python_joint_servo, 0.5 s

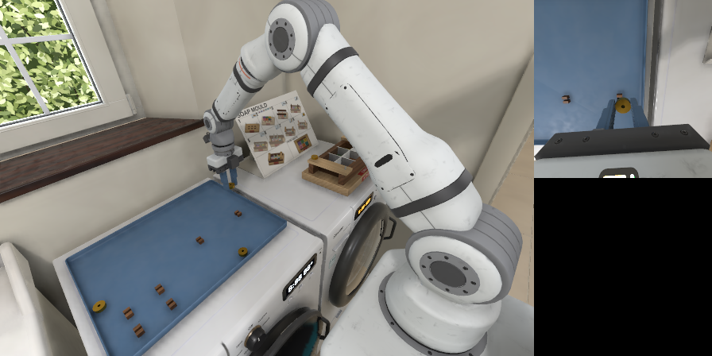R joints 3 43 87 1 51 -7, 667 -26 968, -1 1 -100, 8 -100 -1, 26. Torso joints 559. Base. Camera 78 351 1424, 61 -57 -54, -71 -70 -7
arm.servo_j([0.046, 0.746, 1.514, 0.013, 0.890, -0.129])
arm.gripper.move(0.026)
torso.move(0.559)
base.move(0.000, 0.000, 0.000)

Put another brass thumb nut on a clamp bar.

arm.servo_j([0.248, 0.600, 1.720, 0.005, 0.828, -0.917])
arm.gripper.move(0.000)
